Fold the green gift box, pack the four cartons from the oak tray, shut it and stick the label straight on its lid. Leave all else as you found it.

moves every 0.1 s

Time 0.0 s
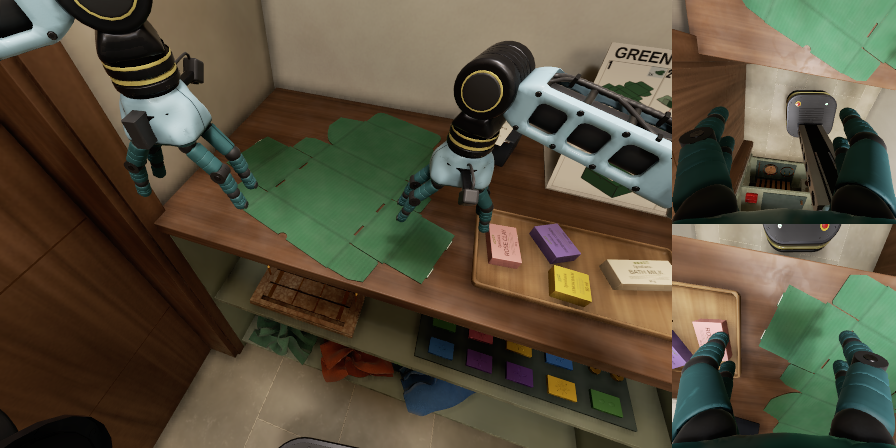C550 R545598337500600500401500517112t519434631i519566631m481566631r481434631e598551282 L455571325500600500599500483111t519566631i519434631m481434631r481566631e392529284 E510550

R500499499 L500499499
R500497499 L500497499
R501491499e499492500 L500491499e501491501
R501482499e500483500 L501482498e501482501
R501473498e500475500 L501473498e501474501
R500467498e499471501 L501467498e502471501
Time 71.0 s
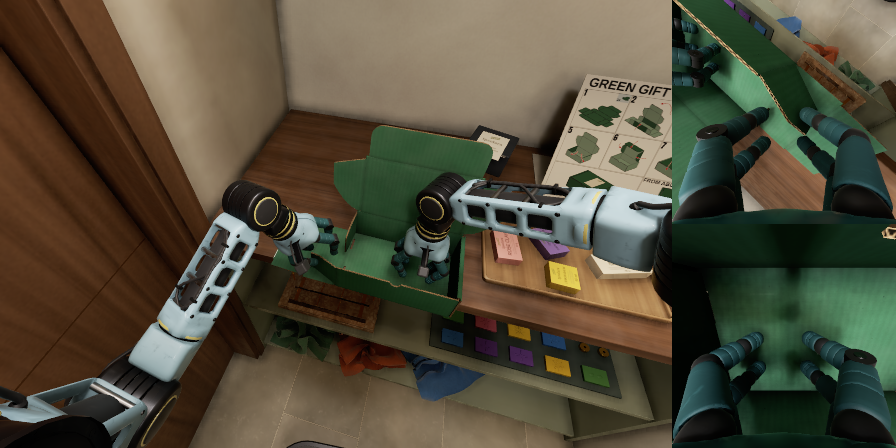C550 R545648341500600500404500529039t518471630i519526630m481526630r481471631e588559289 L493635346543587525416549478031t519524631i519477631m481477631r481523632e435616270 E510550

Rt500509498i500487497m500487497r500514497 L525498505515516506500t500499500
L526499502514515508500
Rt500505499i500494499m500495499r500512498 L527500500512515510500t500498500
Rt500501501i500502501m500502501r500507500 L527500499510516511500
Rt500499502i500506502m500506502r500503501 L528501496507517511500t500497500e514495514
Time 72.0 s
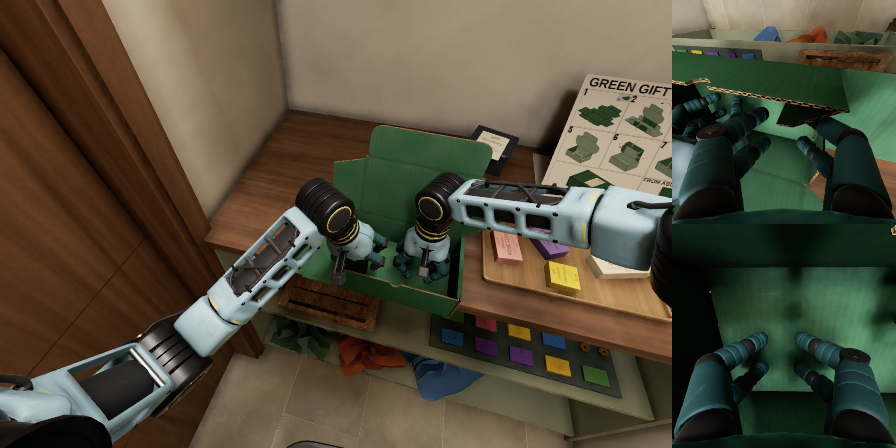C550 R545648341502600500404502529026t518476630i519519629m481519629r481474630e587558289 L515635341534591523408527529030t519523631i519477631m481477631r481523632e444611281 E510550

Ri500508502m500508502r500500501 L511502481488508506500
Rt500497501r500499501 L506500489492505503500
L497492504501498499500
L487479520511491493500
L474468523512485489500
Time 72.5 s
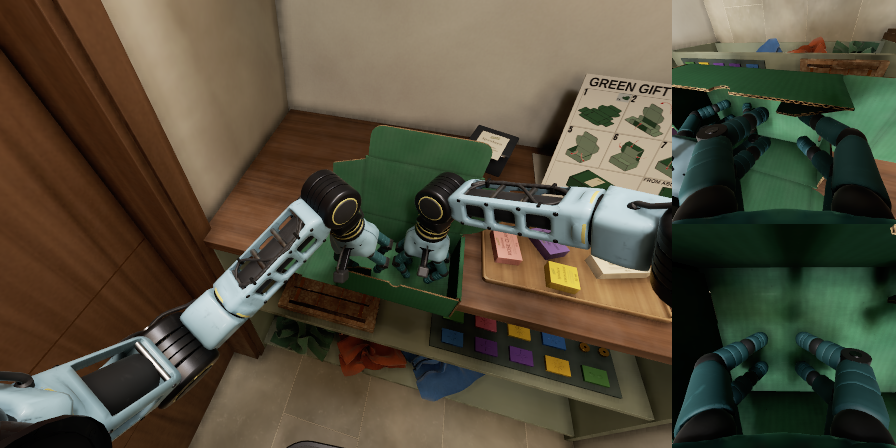C550 R545648341501600500404501529028t518476630i519520629m481520629r481474630e587558289 L515631340533592519408527530029t519522631i519477631m481477631r481523632e446610283 E510550

L464462516505481485500
L456470500495481482500t500500499
L450486486486481478500t500501500e476517463
L449500477481481476500
Rm500507502 L450508474478480476500
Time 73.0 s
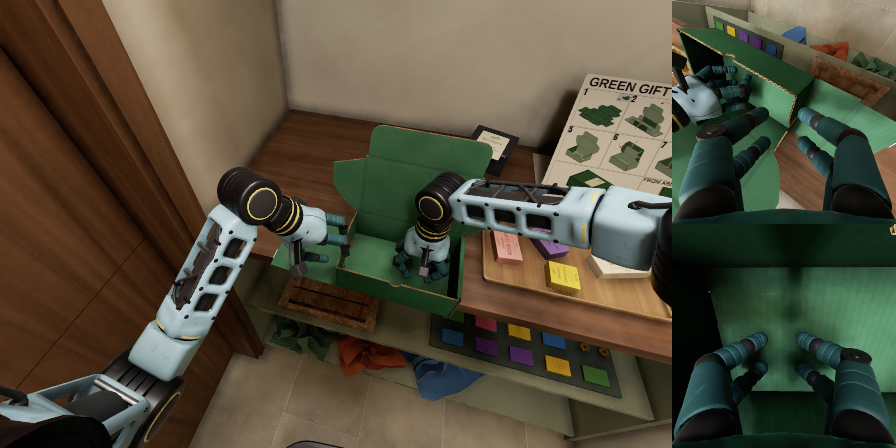C550 R545648341501600500404501529028t518476630i519520629m481520629r481474630e587558289 L497622337553582521416555499029t519522631i519477631m481477631r481523632e435615271 E510550

L457510477477479477500t500501500
L466511482477478479500
Ri500507502 L475512487476476481500
L481512490475475483500
L485512492475475484500
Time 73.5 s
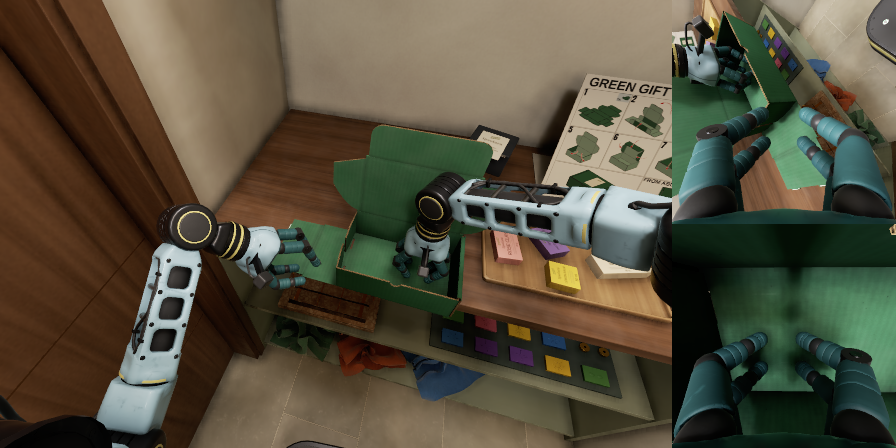C550 R545648341501600500404501529028t518476630i519520629m481520629r481474630e587558289 L485626330570569516444568453030t519523631i519477631m481477631r481523632e434620254 E510550

L487511493475475484500e519504475
L488511494476475485500e521503477
L489511495475475485500
L490512495475475485500
L490512495475474485500
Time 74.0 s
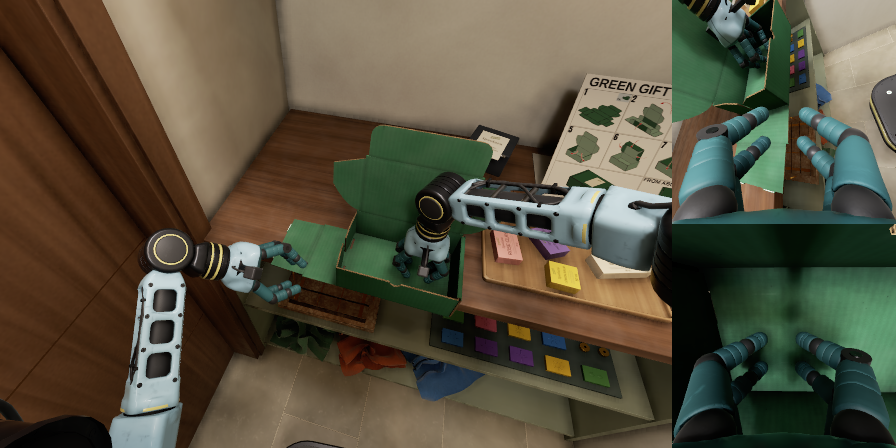C550 R545648341501600500404501529028t518476630i519520629m481520629r481474630e587558289 L480631327579558521483553417030t519523631i519477631m481477631r481523632e442621244 E510550

L491512495476474485500
L491513495476475485500
L491514495476475484500e511497479
L491517496476476483500e510496479
L493525497479478481500e506495479
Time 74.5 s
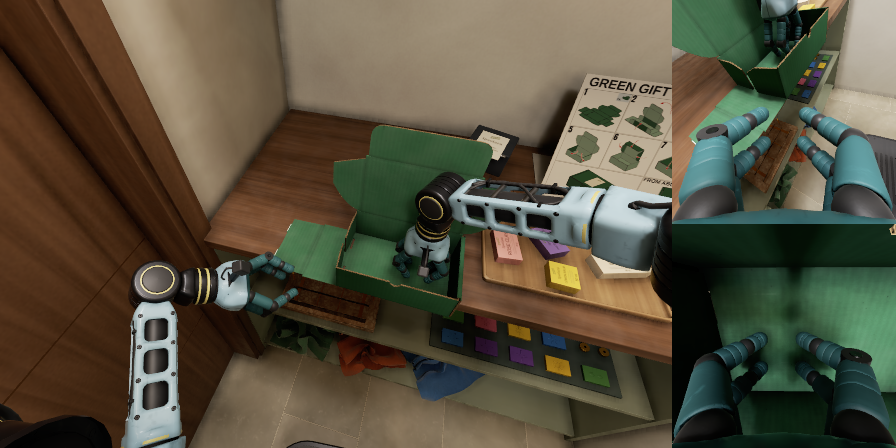C550 R545648341501600500404501529028t518476630i519520629m481520629r481474630e587559289 L476636325582548532526519405030t519523631i519477631m481477631r481523632e449620235 E510550

L496536498483480478500e505496482
L500551501491486475500
L503563503500492474500
L505559505506497478500
L504546504507498484500
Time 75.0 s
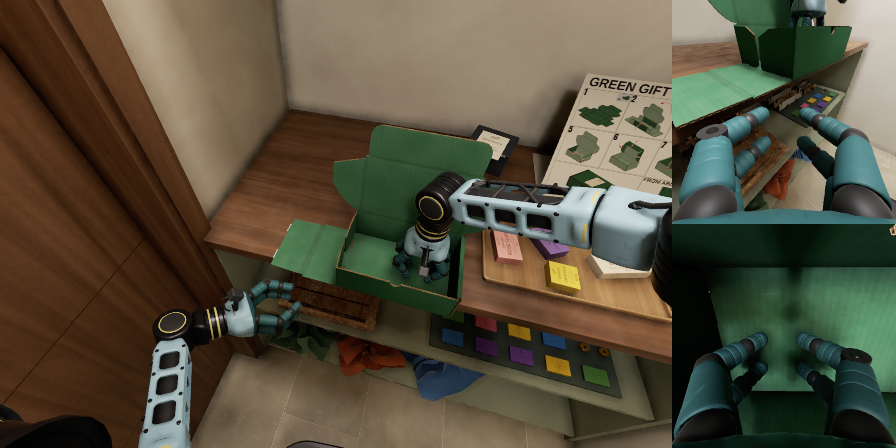C550 R545648341501600500404501529028t518476630i519520629m481521629r481474630e587558289 L476657326589520541542500409030t519523631i519477631m481477631r481523632e450620234 E510550

L503527503
L501513502502499497500
hold
hold
hold
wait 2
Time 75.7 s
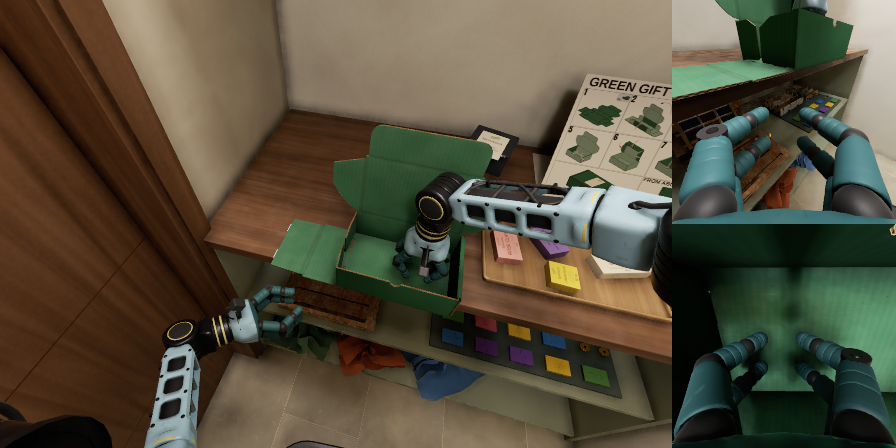C550 R545648341501600500404501529028t518476630i519520629m481521629r481474630e587558289 L477662326589514542543500410030t519523631i519477631m481477631r481523632e450620239 E510550

L501501501
L501502502
hold
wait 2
E497498
E479488
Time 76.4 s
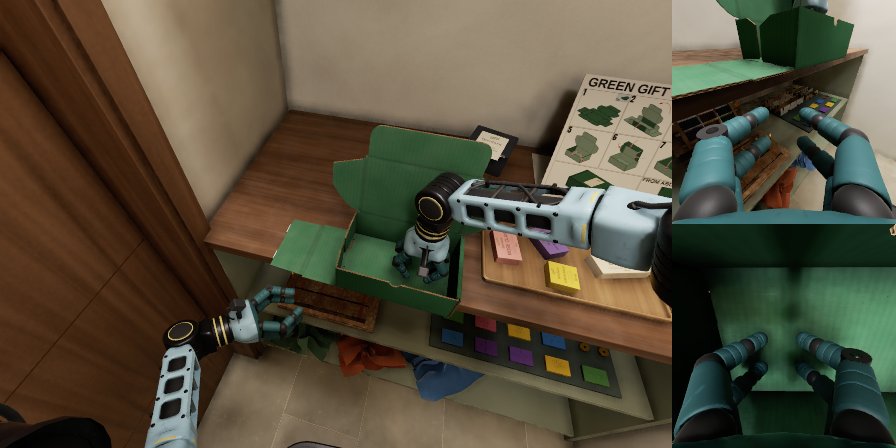C550 R545648342501600500404501528028t518476630i519520629m481521629r481474630e587559289 L476662326589514543543500410030t519523631i519477631m481477631r481523632e450620239 E510550

E451473
E425459
E416454
E431462
hold
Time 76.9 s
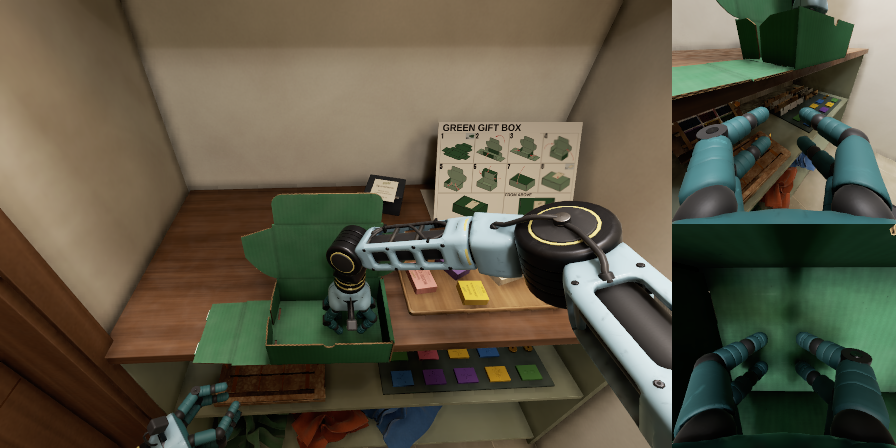C539 R504652348501600500400501494028t518476630i519520629m481521629r481474630e562562313 L445666310569514571571500430030t519523631i519477631m481477631r481523632e450624219 E490539

hold
hold
hold
hold
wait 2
L500500509500499500500
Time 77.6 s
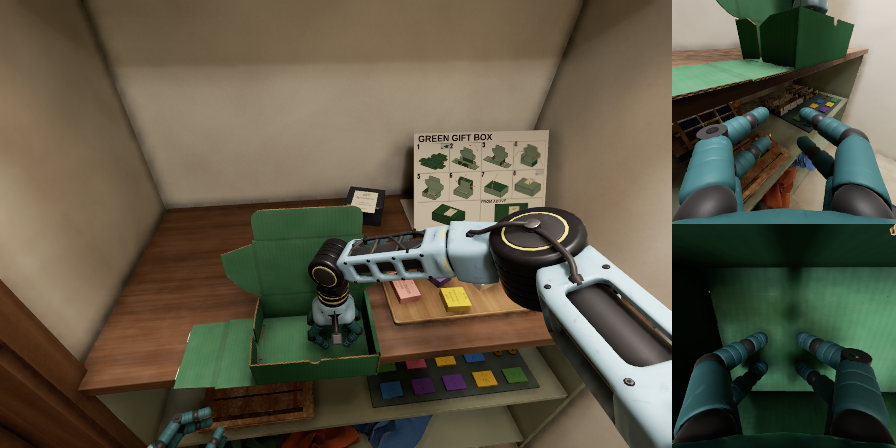C538 R500652348501600500400501490028t518476630i519520629m481521629r481474630e559563315 L442667308566514573574500433030t519523631i519477631m481477631r481523632e451625216 E487538

L499499519500497500500
L498495530499495500500
L496487535498495502500
L495474528497499506500
L494463518497505511500
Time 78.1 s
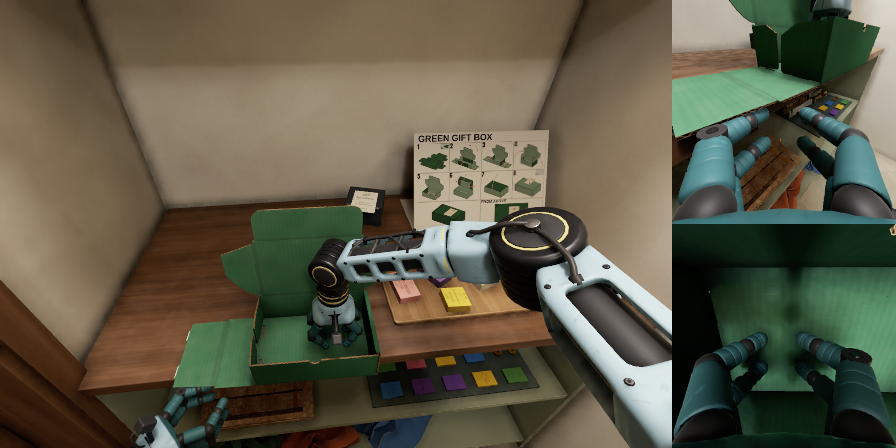C538 R500652347501600500400501490028t518476630i519520629m481521629r481474630e559563315 L441661319563518575577502436030t519523631i519477631m481477631r481523632e450625221 E487538

L495462510501511517500
L498467509505516521500
L500474510510519523500
L502479510513520523500
L502483510516521522500m500498501
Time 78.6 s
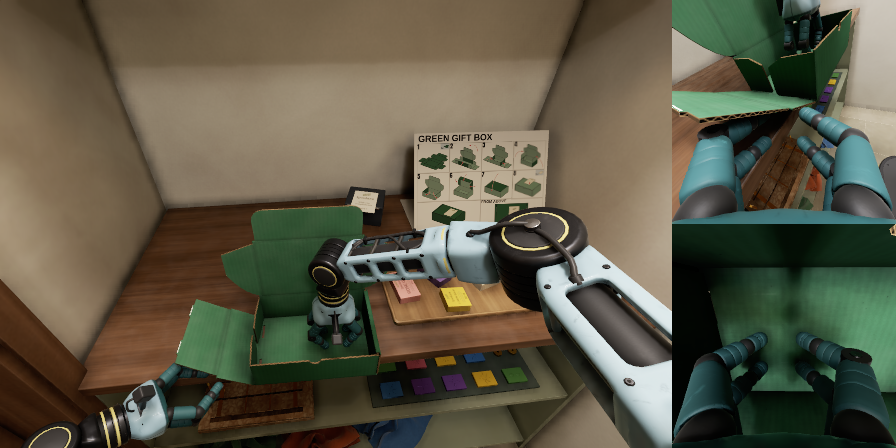C538 R500652348501600500400501490028t518476630i519520629m481521629r481474630e559563315 L441649322571532562555530422029t519523631i519478631m481478630r481523632e442625223 E487538

L502485510517521521500e479498517
L502486510517521520500
L503487510517521520500
L504487510517521519500
L506487510518521518500i500498501
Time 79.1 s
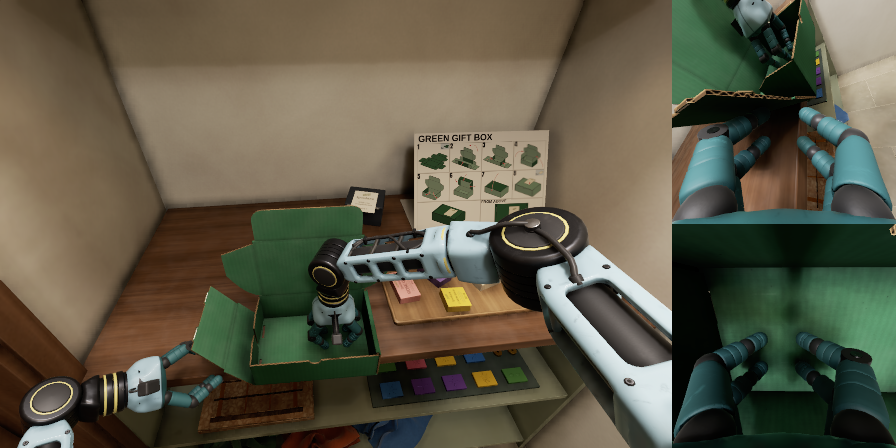C538 R500652347501600500400501490029t518476630i519520629m481521629r481474630e559563315 L442644325577540549520559421029t519523631i519478631m481477631r481523632e433624230 E487538

L508487511519521517500
L510488512520521516500
L512488512520522515500i500497500
L513488512520522514500
L513488513520522514500
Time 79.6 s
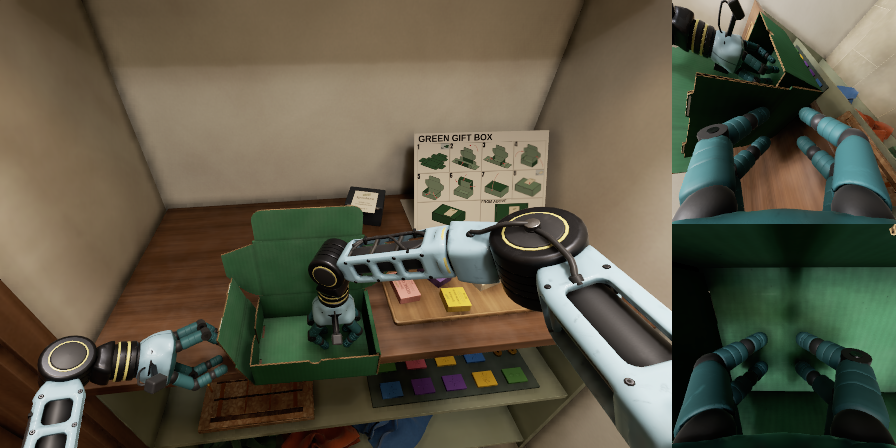C538 R500652347501600500400501490029t518475630i519520629m481521629r481473630e559563315 L446638330581546537481579442029t519523631i519477631m481477631r481523632e427621238 E487538

L514489513520522513500
L515489513520522513500
L515490512520522513500
L517492512521522514500
L519494512520522515500
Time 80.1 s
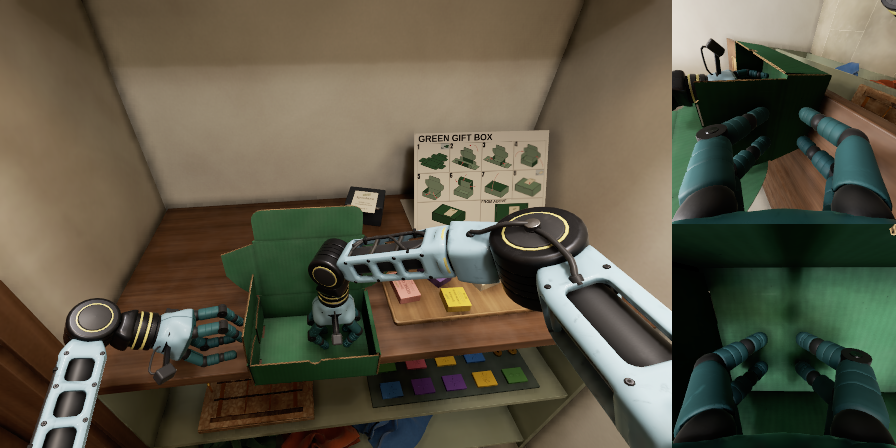C538 R500652347501600500400501490029t518475630i519520629m481521629r481473630e559563315 L453634335580554524448584483030t519523631i519477631m481477631r481523632e423617247 E487538

L522498511515521518500i500498501
L524501509509517522500
L521504505503510524500
L515504501500503524500
L510504499499498523500i500496502
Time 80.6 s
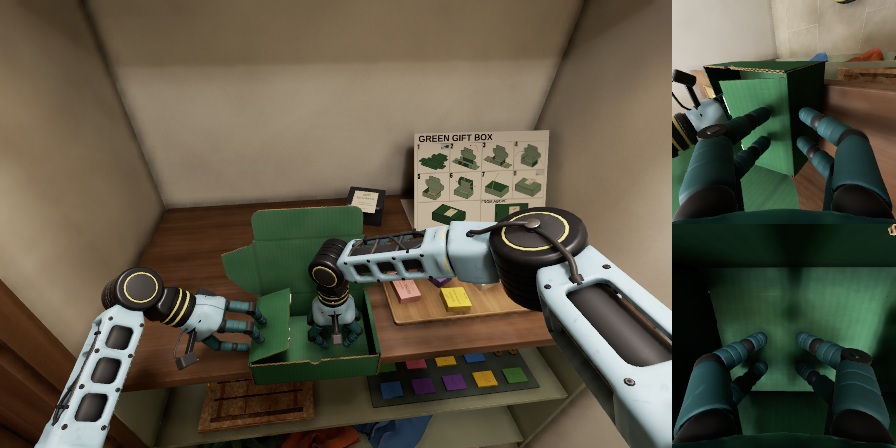C538 R500652347501600500400501490029t518475630i519520629m481521629r481473630e559563315 L460634337564575516423564503029t519523631i519478631m481477631r481523632e423613255 E487538

L507504499498496523500i500496502
L506505499498496523500e505496508
L506505500497496523500
L506506501498497523500
L505506502498496523500
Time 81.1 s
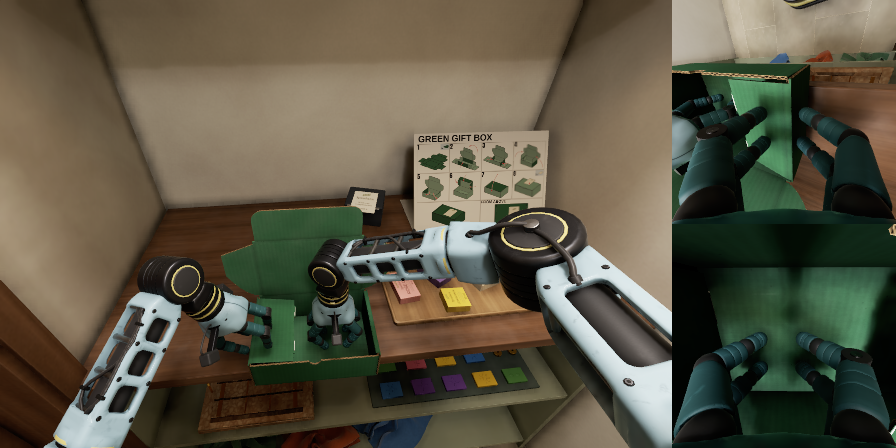C538 R500653347501600500400501490029t518475630i519520629m481521629r481473630e559563315 L462636337535592516407536497032t519523631i519474632m481477631r481523632e424611258 E487538

L504509502498496522500i500501500
L504512502498496522500
L503517501498497520500i500502499
L503523501499498518500
L501528501499498514500
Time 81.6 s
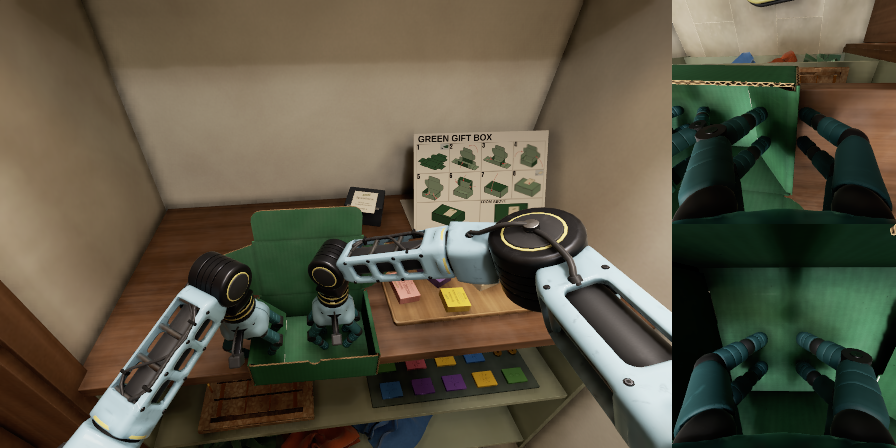C538 R499653347501600500400501490029t518476630i519520629m481521629r481474630e558563315 L463641337508599514401509492032t519523631i519475631m481477631r481523632e427609263 E487538

L500529501499499510500i500502500
L500521501500499506500
Li500503500
L500504500
L499502500500500500500i500503499
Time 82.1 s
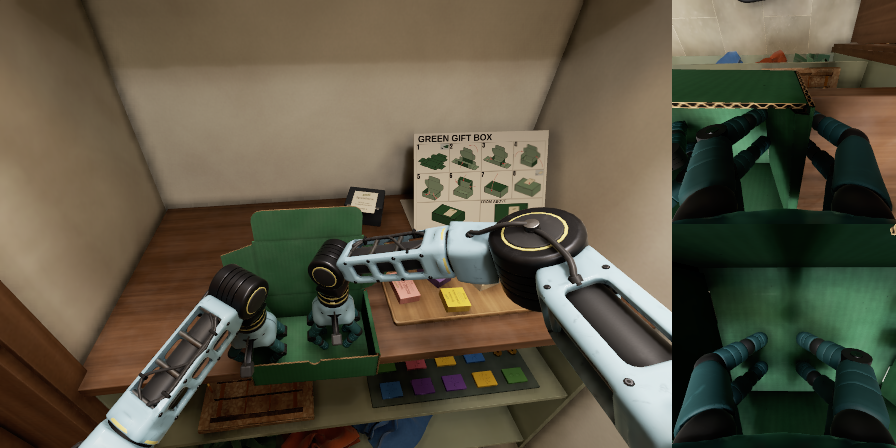C538 R499653347501600500400501490029t518476630i519520629m481521629r481474630e558563315 L463649337498599514400500491031t519523631i519476631m481477631r481523632e429609263 E487538

hold
Li500503499
hold
Lt500495500i500501500m500505500r500494499
L498500500502500500500i500500501
L496500500503500500500t500495500i500499500m500502500r500494500
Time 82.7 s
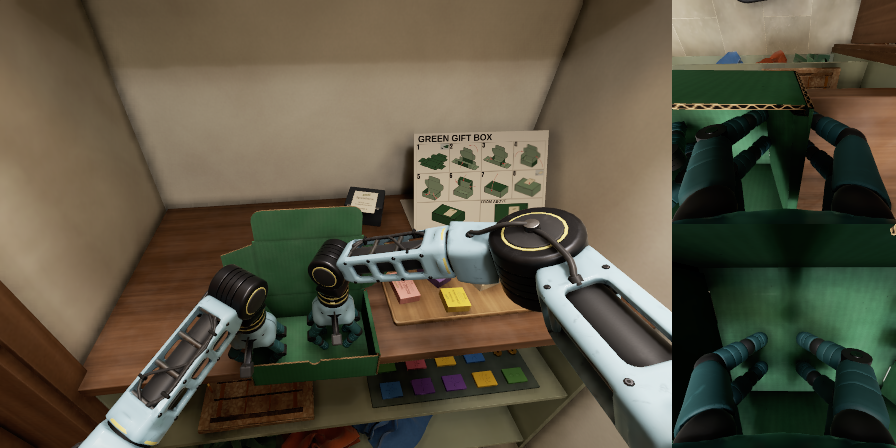C538 R499653347501600500400501490029t518476630i519520629m481521629r481474630e558563315 L463649337499599514400500491028t519520631i519476631m481478631r481520631e429609263 E487538

L495499500504500500500t500499500i500501500m500502500r500499500
R501506498 L495499500504500500500t500492497i500515496m500515495r500487495
R501495498e505493500 L495499500503500501500t500484493i500528489m500529488r500475488
R501477497e508484501 L495499500503500501500t500479490i500536483m500536481r500468482
R501455496500501501500e514472500 L495498499504500501500r500470483e496501498
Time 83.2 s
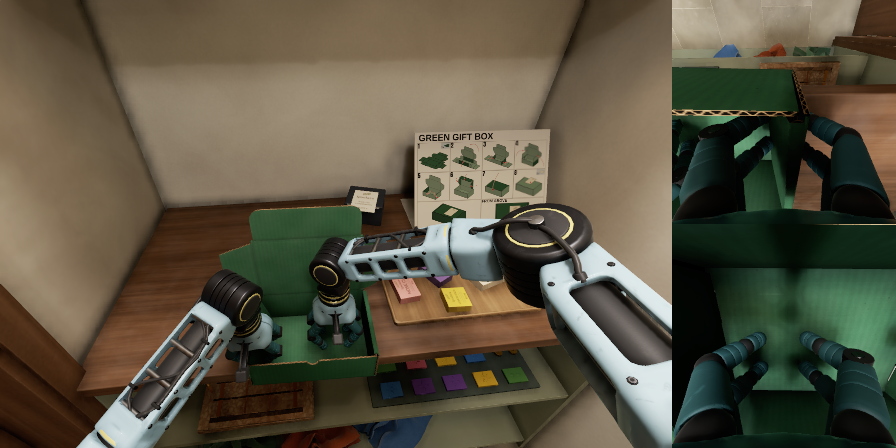C538 R500650346501600500400501490035t518474630i519525630m481525630r481473630e560560314 L461648336498598519400500491015t519514629i519483630m481484630r481513629e427610259 E487538

R507439494501502502500t500498501i500503501m500503501r500499501e523466498 Li500527486m500529484e497502495
R518435493502504503500e535465494 Lt500489495i500518491m500522488r500478487
R533446492503508505500e551472488 L500499498
R550461491505511508500i500501500e565479480
R562476490506514511500e578489469 L500500504
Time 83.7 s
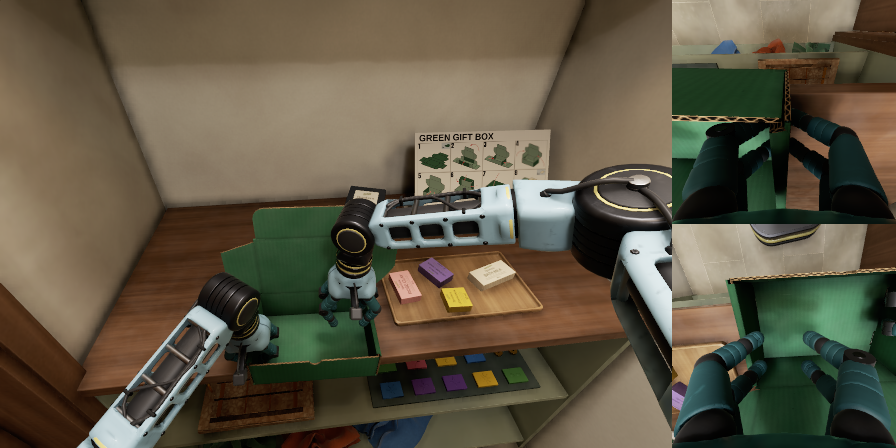C538 R509627344495600505400495497040t518472631i519528631m481528631r481472631e578547311 L460648336498598522400500491003t519509627i519489628m481489628r481508628e426611258 E487538

R568485488507515512500e583498458 L499500511
R561489488506514511500e570506457 L498500521
R545493490504510508500e550506464 L496499532501499500500
R527496493502507505500 L495500540
L493500545501498500500
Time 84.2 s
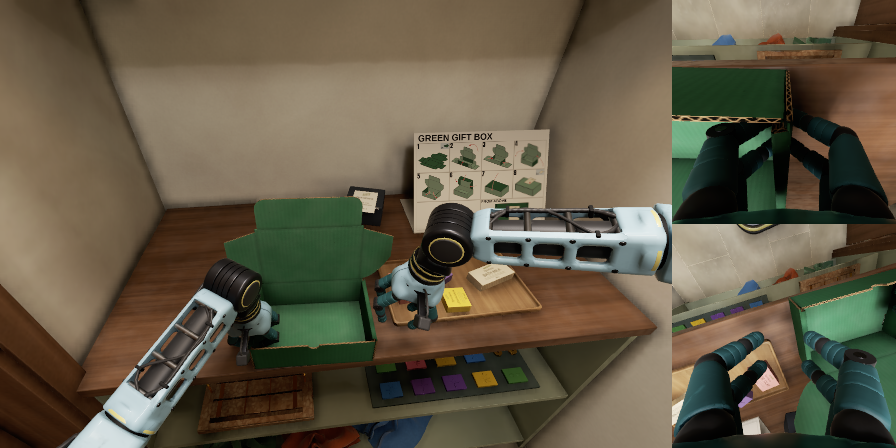C538 R531623341481597515403479513040t518472631i519528631m481528631r481472631e604548295 L459648346497598521400499491003t519509627i519489628m481489628r481508628e429606265 E487538

L494500543
L495498537
R500499498500500500500 L497498528
R500499498 L498498520
L498499513
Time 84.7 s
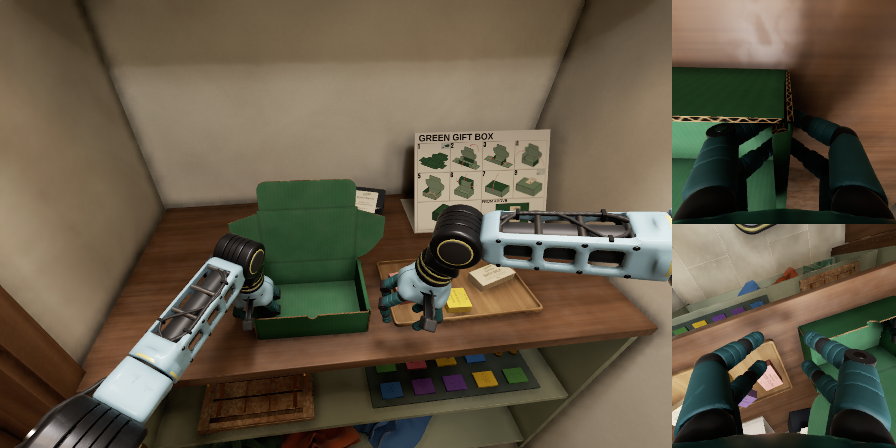C538 R532623340481597515403479514040t518472631i519528631m481528631r481472631e605548293 L458648360497598521401499489003t519509627i519489628m481489628r481508628e436595275 E487538

hold
L498499502501499500500
hold
hold
L500499498
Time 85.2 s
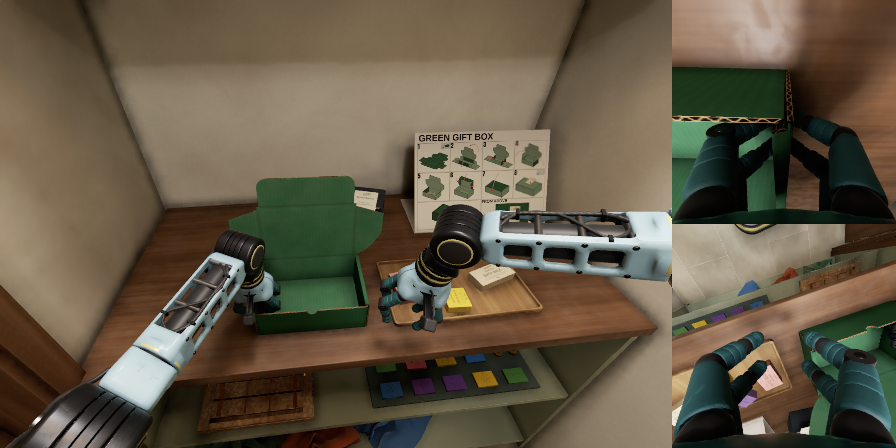C538 R532623340481597515403479514040t518472631i519528631m481528631r481472631e605548294 L457648363497598522401500489003t519509627i519489628m481489628r481508628e437593277 E487538

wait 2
R499499498
R500498497
hold
R500499497
hold
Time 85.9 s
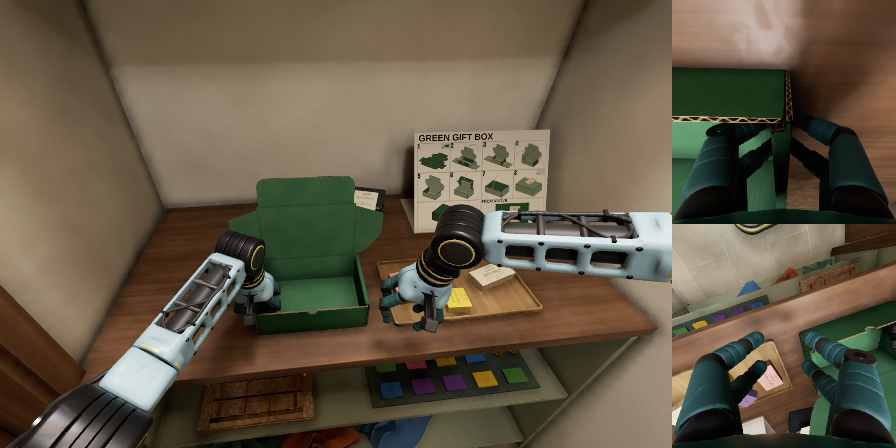C538 R532623340481597515403479514040t518472631i519528631m481528631r481472631e606548293 L457648363497598522401500489003t519509627i519489628m481489628r481508628e437593277 E487538

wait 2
Lt500493497i500512495m500516492r500485492
Lt500498499i500503499m500504498r500496498
Lt500502500i500498500m500498500r500502500
Lt500503500i500497500m500497500r500503500
R499499499 Lt500506501i500494501m500494501r500507501
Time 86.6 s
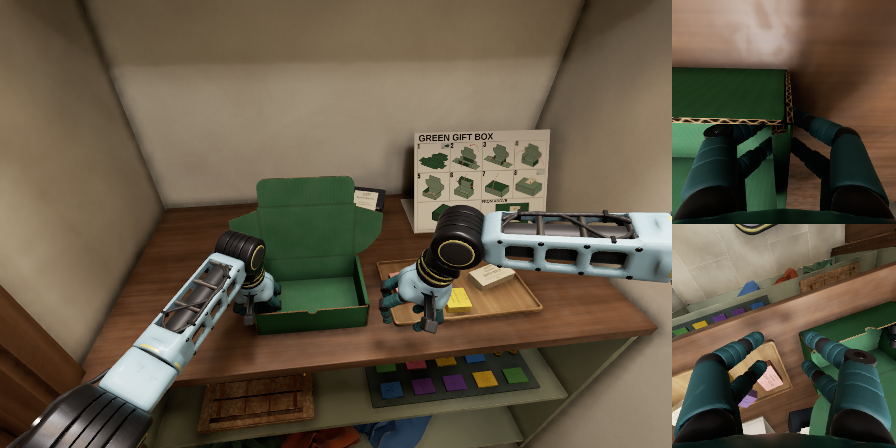C538 R532623340481597515403479514040t518472631i519528631m481528631r481472631e606548293 L457648363497598522401500489009t519512627i519486628m481486629r481511628e437593277 E487538

Lt500510502i500491502m500492501r500510502
Lt500510503m500492502r500510502
Li500495502r500507502
Li500497501r500504501
hold
L499495499501500500500r500502501
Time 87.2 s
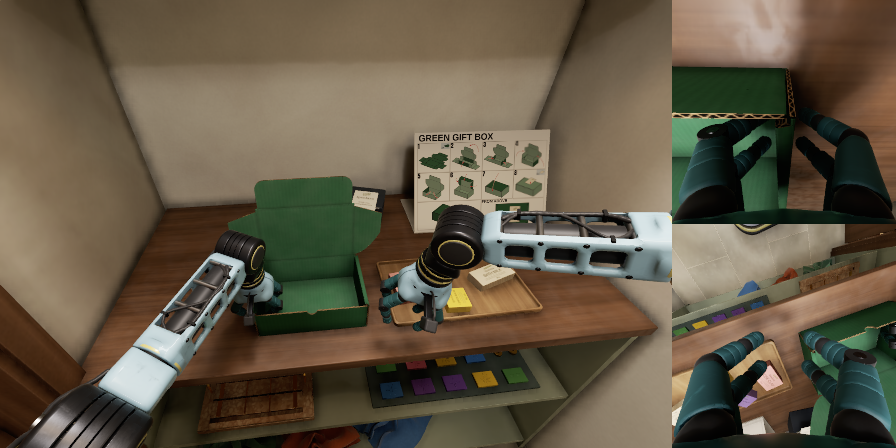C538 R532623340481597515403479514040t518472631i519528631m481528631r481472631e606548293 L457648363497598522401499489028t519522631i519478631m481478631r481522630e437594277 E487538

L499481501504500500500
L499467503507500500500
L499458504509500501500
L503457505508500501500
L512464509506500501500
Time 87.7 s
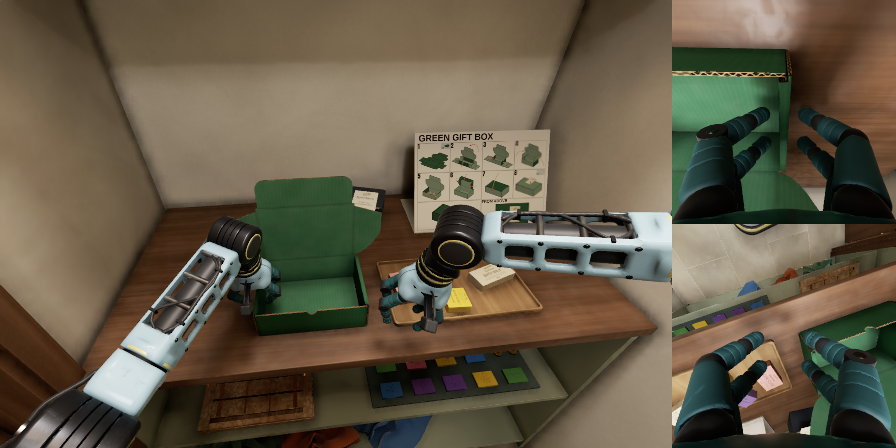C538 R532623340481597515403479514040t518472631i519528631m481528631r481472631e606548293 L457636365496595531401500489028t519522631i519478631m481478631r481523631e434594276 E487538

L520474512504500500500
L517491509
L509504504
L502513500
L499514498
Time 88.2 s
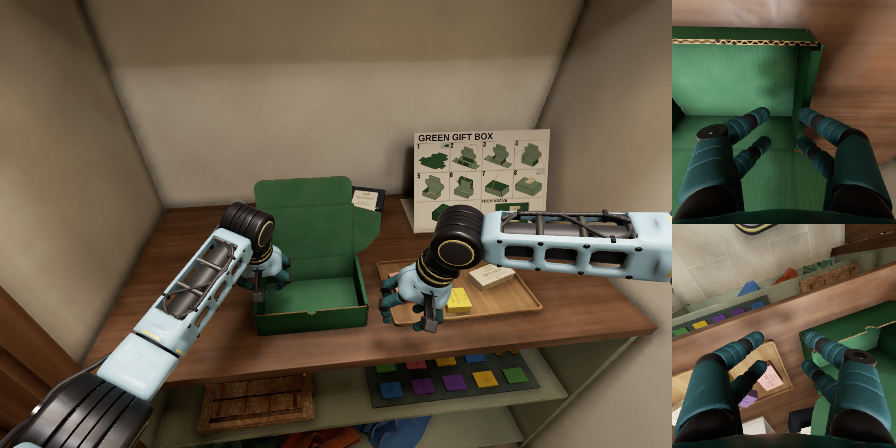C538 R532623340481597515403479514040t518472631i519528631m481528631r481472631e605548293 L462631368496594534401500489028t519522630i519478631m481478631r481523631e437591278 E487538

L499513498t500501501
L499509499t501502502
L500498500t501503502
L499489500
L499488499t502503502
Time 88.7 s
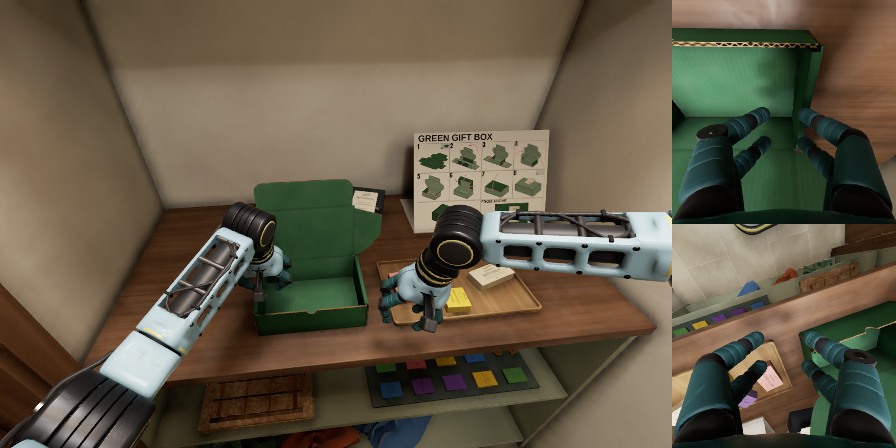C538 R532623340481597515403479514040t518472631i519528631m481528631r481472631e605548294 L463631369495594533401499489029t518523631i519478631m481478631r481523631e438590280 E487538

Lt501501501
Lt500499500
hold
hold
hold
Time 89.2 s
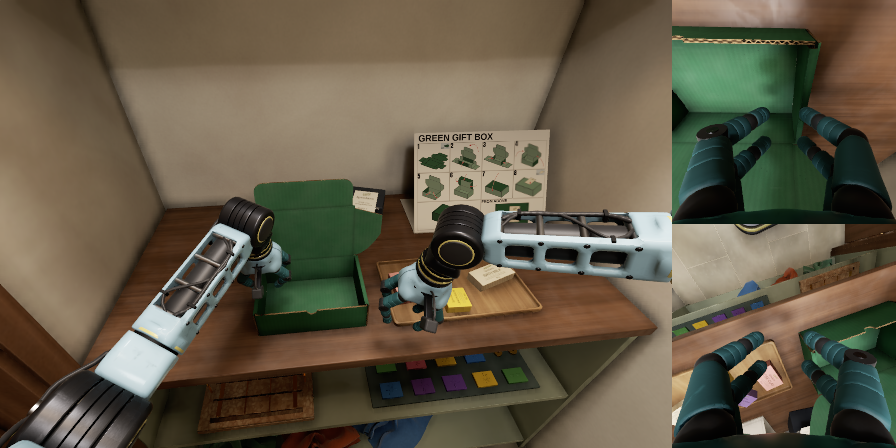C538 R532623340481597515403479514040t518472631i519528631m481528631r481472631e606548294 L463629368496594534401500489029t519523632i519478631m481478631r481523631e437590279 E487538

hold
L499499498
L498498497
L498498497
hold
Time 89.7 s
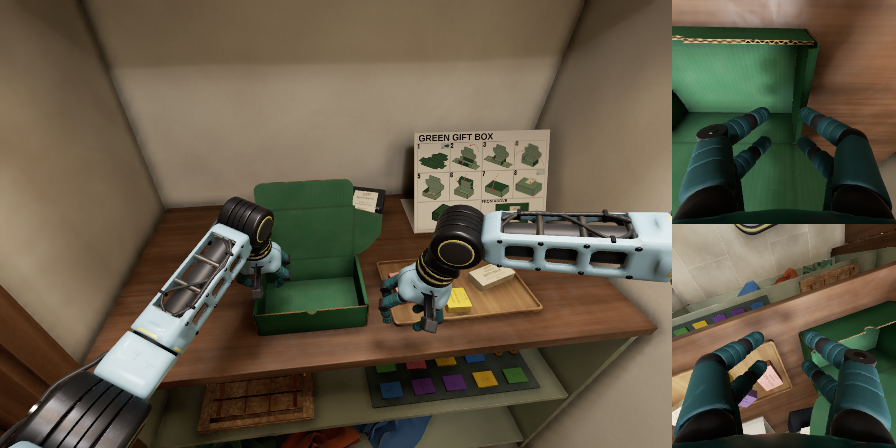C538 R532623340481597515403479514040t518472631i519528631m481528631r481472631e606548293 L463628368496594534401500489029t519523631i519478631m481478631r481523631e437590279 E487538

hold
R512500497500506499500t500496500i500504500m500504500r500495500 L491498490499500500500t500499499r500499499
R527501496499514498500t500484500i500516500m500516500r500484500 L482497481498499500500t500499500i500500501m500501500r500499500
R549501494498524497500t500479500i500522500m500522500r500478500 L468496469497498500500t500499500r500499500
R564502494497532497500 L459496459496497499500
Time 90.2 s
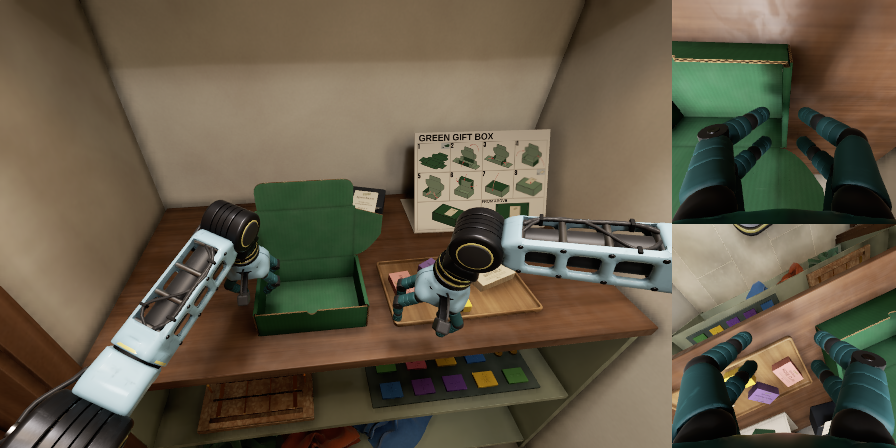C538 R543623339486598517407481531072t518455632i519543632m481543632r481457632e610550289 L456627361496595532401500487028t519522631i519477631m481478631r481522631e432594276 E487538

R574503493496537496500 L452496453495497499500i500501500
R577503493496539496500 L450495451494496499500
R578503493496540495500 L449495452494496500500
R576503493496538495500 L449496452494496500500
R561503494496531496500 L449496451494497499500
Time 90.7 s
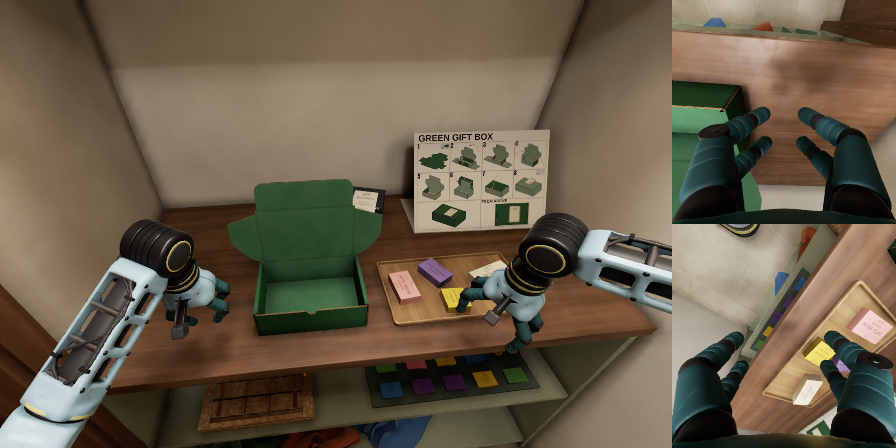C538 R572624337498599516433487573084t518450631i519550631m481550631r481450631e621557270 L438626344496596526402500483028t519522631i519478631m481478631r481522631e416603263 E487538

R542502495497521497500 L449495451494497499500e462505466
R522501497499512497500 L448495451494497499500e454494464
L450495453494497500500e449483463
L460496462495497500500e455478469
L473497472496498500500e467480478
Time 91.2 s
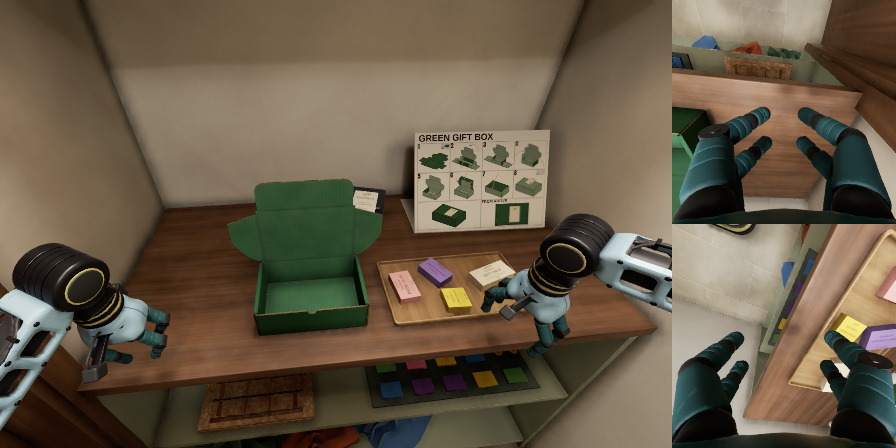C538 R584625336504599513449491585084t518450631i519550631m481550631r481450631e623558266 L417624323496598519402500478028t519522631i519478631m481478631r481522631e397600247 E487538

R500499499500500500500 L486498485497499499500e481486489
L494499493
hold
hold
hold
B501500500
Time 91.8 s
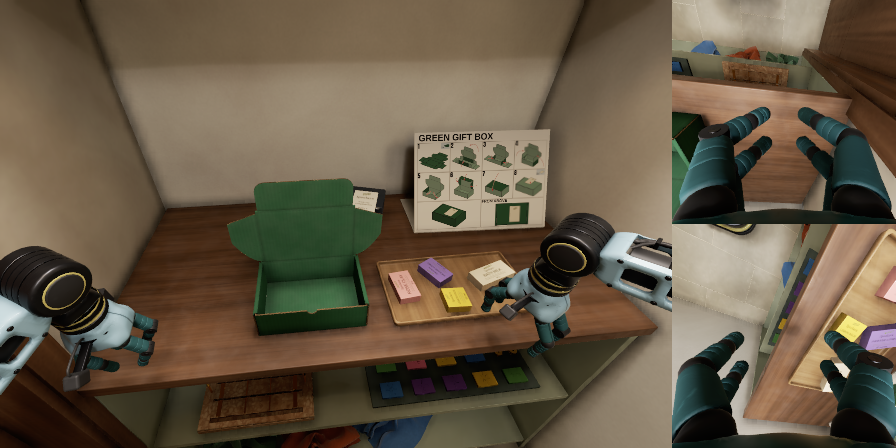C538 R584625336504599513449491585084t518450631i519550631m481550631r481450631e623558266 L414623321496598517403500478028t519522631i519478631m481478631r481522631e392597244 E487538

B507497497
B518493491
B531488485
B542484480
B549481477
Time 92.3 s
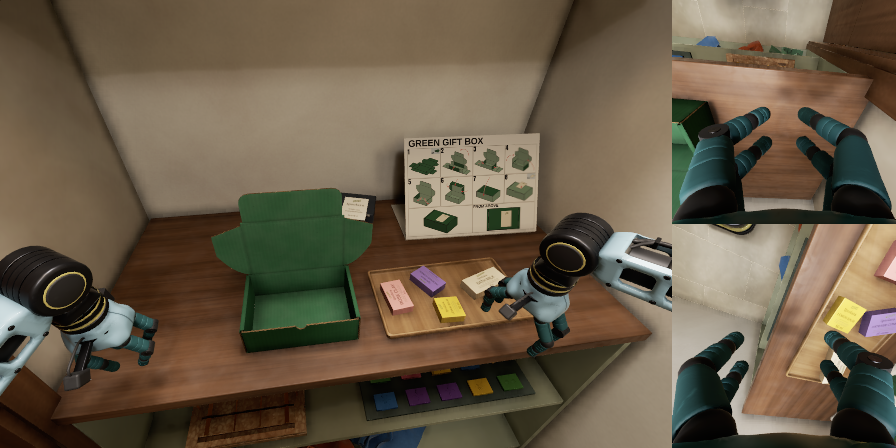C538 R584625337504599514449490585084t518450631i519550631m481550631r481450631e623559267 L414623321496598517403500478028t519522631i519478631m481478631r481522631e393597246 E487538

B551481475
B548481477
B541484480
B532488485
B520493490
